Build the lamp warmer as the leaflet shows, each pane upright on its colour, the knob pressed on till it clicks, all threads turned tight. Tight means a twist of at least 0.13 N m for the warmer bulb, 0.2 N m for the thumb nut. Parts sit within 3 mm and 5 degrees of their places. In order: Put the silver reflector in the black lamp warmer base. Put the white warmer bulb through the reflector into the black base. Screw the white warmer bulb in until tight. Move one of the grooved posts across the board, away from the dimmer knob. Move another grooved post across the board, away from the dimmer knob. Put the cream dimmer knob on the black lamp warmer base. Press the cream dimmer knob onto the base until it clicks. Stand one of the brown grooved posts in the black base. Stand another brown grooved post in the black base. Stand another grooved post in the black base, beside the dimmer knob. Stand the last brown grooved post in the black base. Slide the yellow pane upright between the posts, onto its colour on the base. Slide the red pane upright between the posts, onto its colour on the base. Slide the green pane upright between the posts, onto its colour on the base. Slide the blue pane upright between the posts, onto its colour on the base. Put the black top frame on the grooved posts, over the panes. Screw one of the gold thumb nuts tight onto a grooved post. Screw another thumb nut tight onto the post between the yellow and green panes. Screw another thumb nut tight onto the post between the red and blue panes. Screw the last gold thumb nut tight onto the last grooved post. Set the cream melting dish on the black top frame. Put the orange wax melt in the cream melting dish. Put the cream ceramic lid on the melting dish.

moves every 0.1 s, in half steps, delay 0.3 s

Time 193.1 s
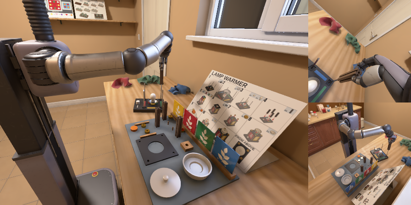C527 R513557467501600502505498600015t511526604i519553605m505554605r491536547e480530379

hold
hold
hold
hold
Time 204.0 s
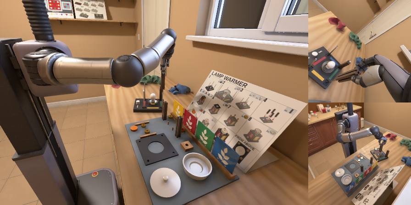C527 R514555440503600504505496600015t513526604i520553605m506553605r491536547e479531353

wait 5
R498500500498500498500
R498502500
R498506500
R498510500
R496512500
R496514498
R496514498
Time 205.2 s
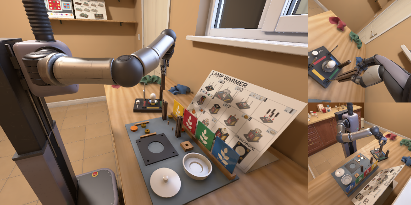C527 R514555440504600503505497600015t513526604i520553605m506553605r491536547e478531353

R496514500
R496512502
R496508502
hold
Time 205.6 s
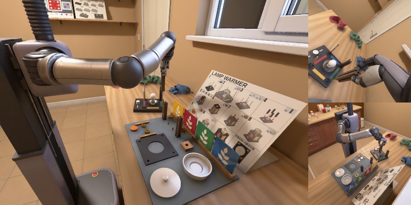C527 R514558440504600503505497600015t513526604i520553605m506553605r491536547e478532352

hold
hold
R498508504498500502500
R501520508496500504500
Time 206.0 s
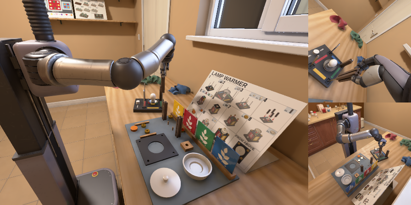C527 R514559440504600503505497600015t513526604i520553605m506553605r491536547e478533352

R503538510
R503554510496500504500e503526514
R502572506
R498586504m499491496r500501500
R498590502
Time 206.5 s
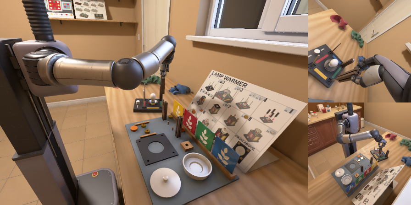C527 R514563441502600501505499600015t513526604i520553605m506553605r491536547e479534354

R496586502
R496572502
R496560502e498530502
R498540502
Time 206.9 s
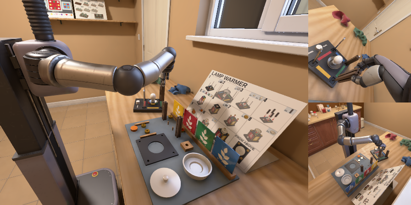C527 R514577441501600500505500600015t513525604i520553605m505553605r491536547e478540354

R498526502
R498512502
hold
hold
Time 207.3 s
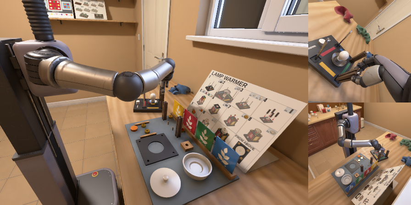C527 R514586441501600500505500600015t513525605i520552605m505553605r491536547e478544354

hold
Rt501511497i499495498m500494497
R498496502t500504499i500498499m500498499
Rt500499500i500501500m500501500
R498492500t500498500i500502500m500502500
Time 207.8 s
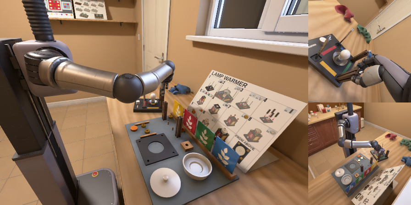C527 R514588441501600500505499600015t513525605i520552605m505553605r491536547e478544354

R498480500t500497500i500504500m500503500
R498462498t500497500i500505500m500504500
R497438490500496500500t500496499i500505500m500505500r500499504
R498424472500488500500r500498505
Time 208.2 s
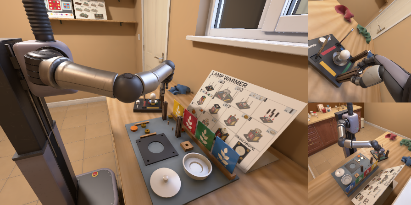C527 R515587441501600500505499600020t512522605i520555605m506555605r491536547e478544354

R501438436498470500500t500498500r500498506e494484470
R503464404498456502500r500499504e487500457
R504496387498448502500r500499503
R504512393500450502500
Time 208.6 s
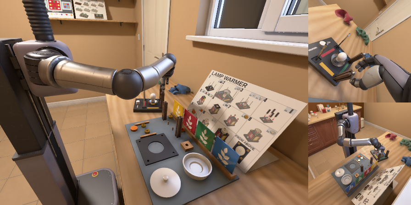C527 R515577437501600501499499600029t512518604i520559605m506560605r491534552e478540351

R502518416500460502500r500500501
R502518440500470500500
R499510464498482500500
hold
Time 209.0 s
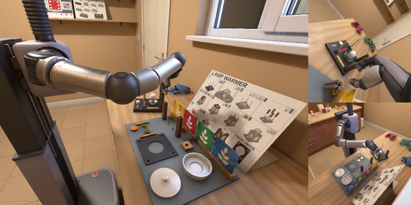C527 R516577420500600500473500596029t512518605i520560605m506560605r491534555e475541344

hold
R498500500
R498500502500500500500
hold
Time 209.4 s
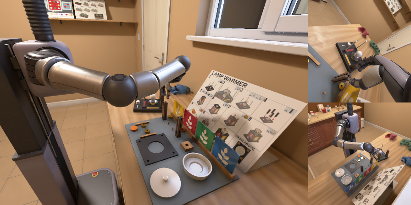C527 R516579415500600500465500594029t512518605i520560605m506560605r491534555e475541343

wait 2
R496512502
R496528502
R496546502
R498554502
R498550502e498526504
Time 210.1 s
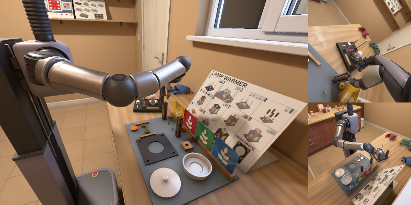C527 R516580415500600500465500594029t512518605i520560605m506560605r491534555e475542343

R498538502
R498522502
hold
hold
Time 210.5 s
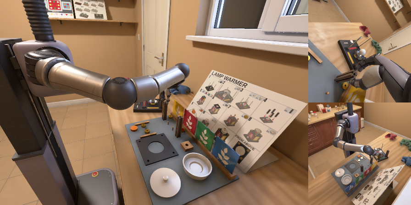C527 R516588415500600500465500594029t512518605i520560605m506560605r491534555e474546343

hold
hold
Rt500506500i500496500m500496500
hold
Rt500505500i500496500m500496500
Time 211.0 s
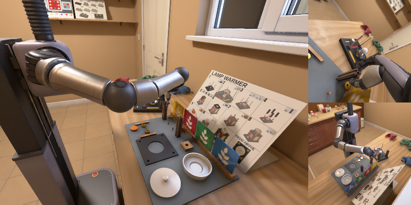C527 R516590416500600500465500594029t512518605i520560605m506560605r491534555e474546343

Rt500505500i500496500m500496500
Ri500496500m500496500
Rt501500500i500496500m500495500
Rt501504499i500499500m500499500
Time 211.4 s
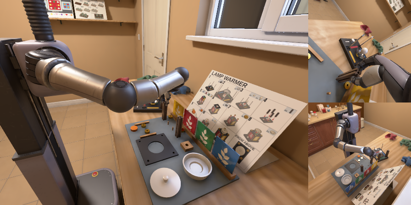C527 R516590416500600500465500594019t512524605i520555605m506555605r491534555e474546343

Rt501511497i499498499m500498499r500500499
Rt501517495i499496499m499496498r500500497
Rt501515495i499494498m499494497
R496490502i499492498m499492497r500500498
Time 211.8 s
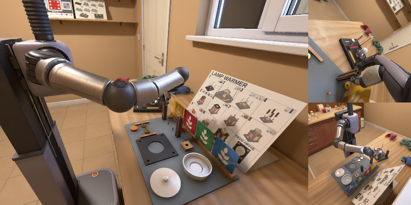C527 R516590416500600500465500594017t513525605i520554605m506554605r491534555e474546343

R496472502m500492497r500500498
R494446506r500500498
R489420517500502500500t501514496r500500498
R475404540500508500500
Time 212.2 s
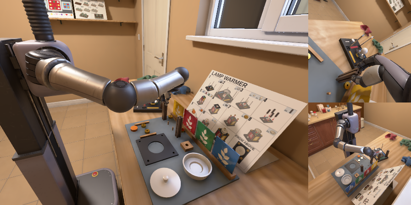C527 R516589416500600500465500594015t513526604i520554605m505554605r491534552e474546343

R457402573502514500500i499493498r500501498e509468515
R441406601502520500500e514472531
R431416619502524498500
R427422626502526498500r500501498
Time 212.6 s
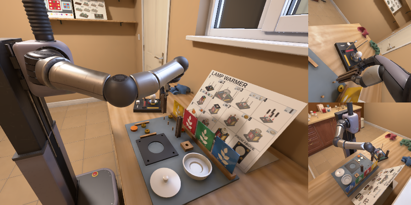C527 R513576420500600500469500595015t513526604i520553605m505554605r491534550e475540344

R425428628504526498500
R423432630504526500500e517462573
R423436632504526498500e514458581
R425444626504524498500e510462585
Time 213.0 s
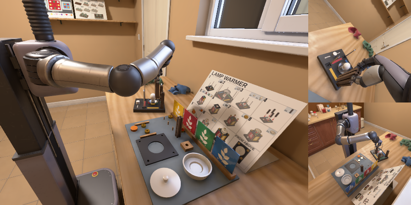C527 R502563440501600501482499598015t513526604i520553605m505554605r491536547e478535352

R434452613504522498500e506462584
R446468588504518500500
R462486561502512500500
R477500536502508500500
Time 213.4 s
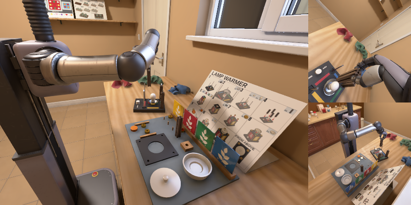C527 R491554460502600502495498600015t513526604i520553605m505554605r491536547e480528365

hold
hold
hold
hold
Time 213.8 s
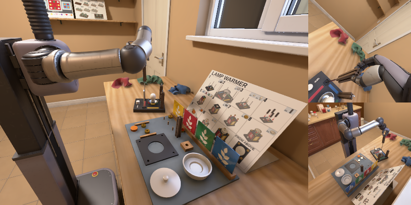C527 R486552468502600503501497600015t513526604i520553605m505554605r491536547e480526371

hold
hold
R498498498
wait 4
R498502500
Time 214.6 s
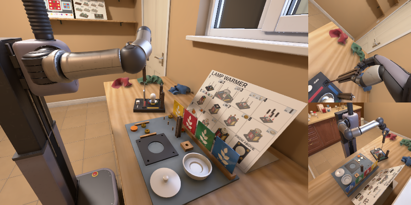C527 R486552468503600504501496600015t513526604i520553605m505554605r491536547e480526371

R500508498502502500500
R500510498
R498510500
hold
R496504502
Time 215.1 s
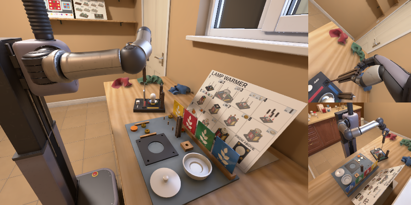C527 R487553468503600504502496600015t513526604i520553605m505554605r491536547e480527370

Rt500514496
hold
hold
R498498500
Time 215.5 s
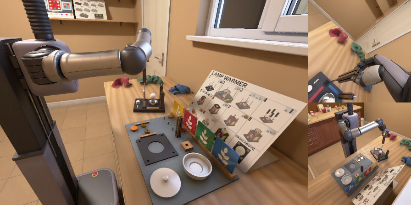C527 R486554468503600505502495600015t512526604i520553605m505554605r491536547e480527370

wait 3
R498498500500502500500
R496500502500504500500
R496502502500506500500
R496506502
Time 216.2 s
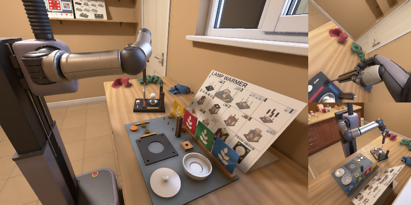C527 R487554468502600505502495600015t512526605i520553605m505554605r491536547e480527370

R496510502
R496512500
R496514498
R496514498
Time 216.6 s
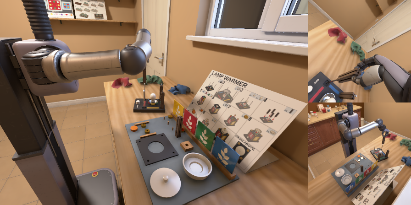C527 R486555468503600504505495600015t512526605i520553605m505554605r491536547e480527370

R496514498
R498512500
R498508500
hold
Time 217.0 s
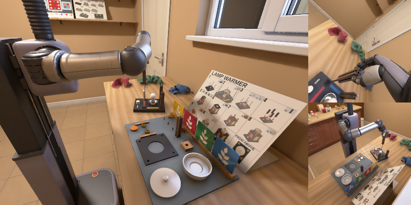C527 R486558468502600505505495600015t512526605i520553605m505554605r491536547e480528369

hold
hold
R498508504498500502500t502514496
R501520508496500504500e501514512
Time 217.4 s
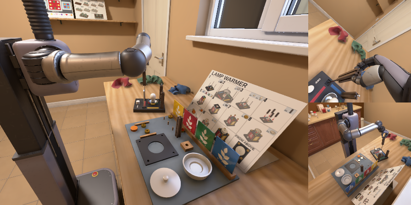C527 R486559467502600504505495600015t512526605i520553605m505554605r491536547e480528369

R503538510494500506500e501524516
R505554510494500504500
R503572508
R500586504
R498590502e500542500
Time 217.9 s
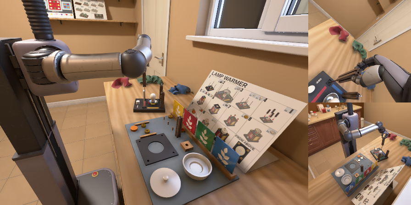C527 R487563468500600503505497600015t512526605i520553605m505554605r491536547e481531371

R498586500500500500500e498546496
R498574500
R498558502
R496544502
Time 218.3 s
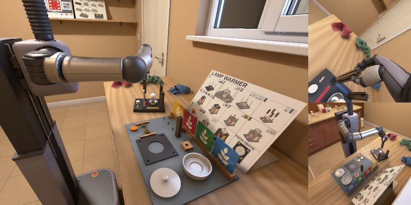C527 R487576469499600501505499600015t512526605i520553605m505553605r491536547e481537371

R496528502
hold
R498506502
hold
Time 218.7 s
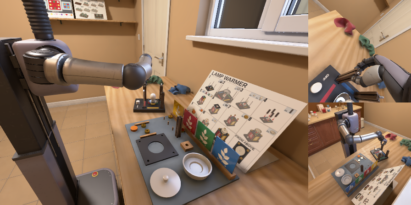C527 R487586469499600501505499600015t512525605i520553605m505553605r491536547e480541371

R498500502
hold
hold
Rt501507498i500497499m500497499
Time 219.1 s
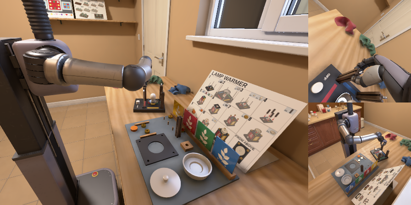C527 R487587469499600501505499600016t512525605i520553605m506553605r491536547e480542371

R498498502t500501500i500499500m500499500
R498496502t500499500i500502500m500502500
R498492502t500498500i500503500m500503500
R498480500t500497500i500504500m500504500
R498462498t500494500i500505500m500505500r500499502
R505436486t501496500i500504500r500499504e503474488
R514416469500496500500r500498505e502470470
R531418432500490500500r500499505e500472444
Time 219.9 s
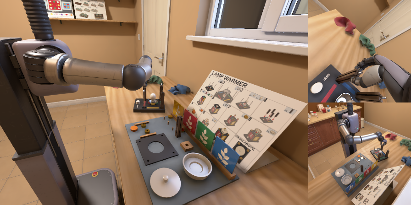C527 R487586469499600501505499600023t512521605i520556605m506557605r491536547e480540371

R548432394500486500500r500500504e494480414
R560456365498482500500r500500503e486498397
R567472353500480500500
R569488349498480500500
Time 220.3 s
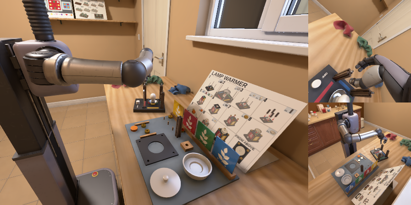C527 R490574463499600501502499600029t513518605i520560605m506560605r491534553e480536364

R569496349498480500500e469512406
R569504347498480500500
R569508349498480500500
R569512349500480500500
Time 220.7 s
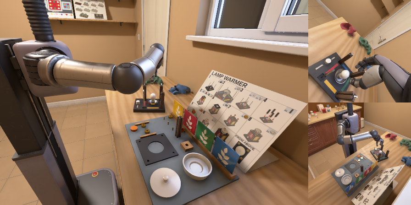C527 R501569439499600501492499600029t513518605i520560605m506560605r492534555e477537347

R569516349500480498500e477510454
R569520349500480498500
R567522353498480498500
R562524363498482500500
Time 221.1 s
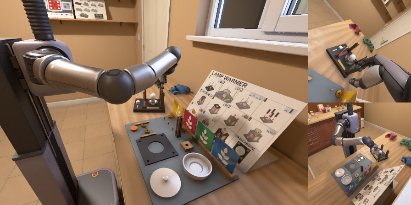C527 R513571414499600501481499598029t513518605i520560605m506560605r492534555e472538336

R554524382498482500500
R541524409
R529522436498490498500
R515516463
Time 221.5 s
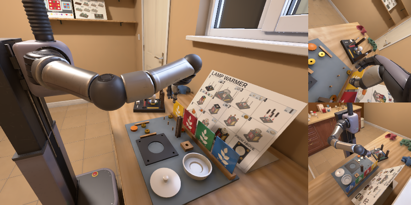C527 R524575391500600501471499596029t513518605i520560605m506560605r492534555e470539333

hold
hold
hold
hold
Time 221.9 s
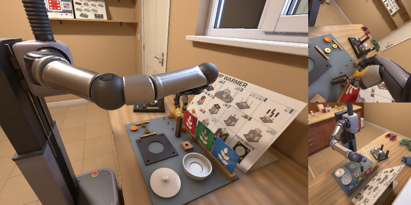C527 R529578380500600500465500594029t513518605i520560605m506560605r492534555e471539334

hold
hold
hold
hold
R498496504
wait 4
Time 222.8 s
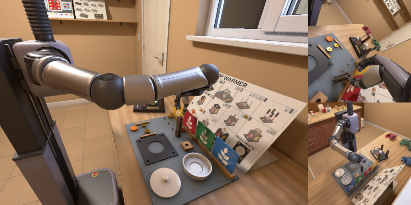C527 R529578380500600500465500594029t513518605i520560605m506560605r492534555e471539334

R498512502
R498528502
R498548504e500526504
R498556504
R498552502
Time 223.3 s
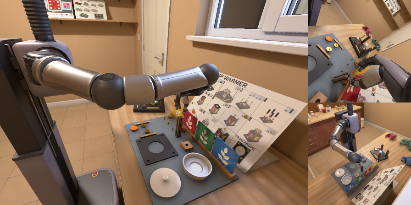C527 R529580380500600500465500594029t513518605i520560605m506560605r492534555e471539334

R498540502
hold
R498510502
hold
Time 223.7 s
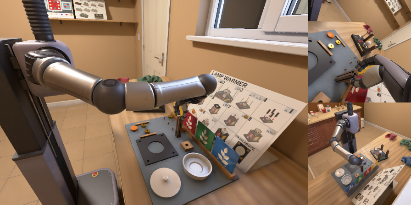C527 R529588381500600500465500594029t513518605i520560605m506560605r492534555e471543335

R498500500
hold
hold
hold
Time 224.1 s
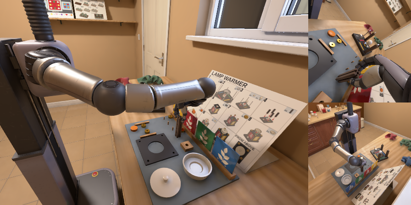C527 R529590381500600500465500594029t513518605i520560605m506560605r492534555e471544335

Rt500506500i500496500m500496500
Rt500507500i500495500m500495500
R496498502t500507500i500495500m500495500
Rt500506500i500495500m500495500
Rt500502500i500495500m500495500
Rt500504498i500499499m500499499
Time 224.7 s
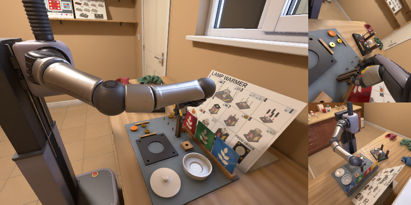C527 R529590381500600500465500594019t513524605i520555605m506555605r492534555e471544335

Rt501511496i499497498m499497498r500500499
Rt502517494i499495498m499495497r500500497
Ri499493498m500493497
Rt501514496r500500498
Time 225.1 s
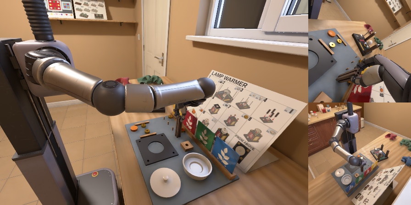C527 R529590381500600500465500594016t513525605i520554605m505554605r492534555e470544335

R498494502r500500498
R498480502r500500498
R498458504
R491432513500502500500r500500498
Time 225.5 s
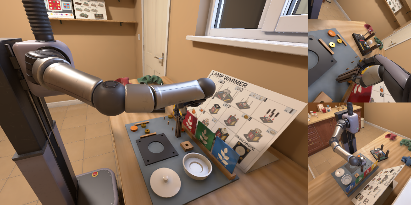C527 R529590381500600500465500594015t513526604i520554605m506554605r492534552e470544335

R484412527502504500500
R464406557502510500500
R446410588502514500500r500501498e491482485
R430420611502518500500
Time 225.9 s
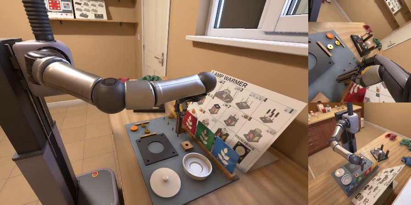C527 R528582382500600500466500594015t513526604i520554605m506554605r492534549e470540334

R423428622502520500500
R417434626504522500500
R413438627504522500500r500501499
R409442625504522500500e511480517
